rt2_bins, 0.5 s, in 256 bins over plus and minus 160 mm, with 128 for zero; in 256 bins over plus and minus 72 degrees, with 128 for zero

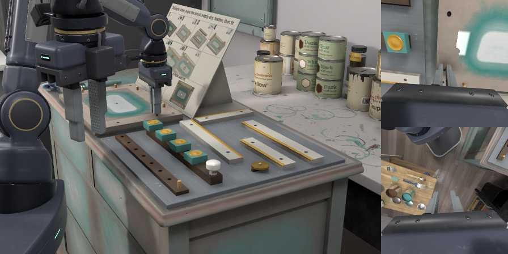R 353 -184 237, -1 0 -100, 50 86 0, 26. L 300 487 43, 0 0 -100, -58 81 0, 6. Base. Camera 587 -814 480, -14 93 -35, 99 14 -1

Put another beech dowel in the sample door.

0 128 128 128 128 128 128 194 128 128 124 128 128 128 208 128 128 128
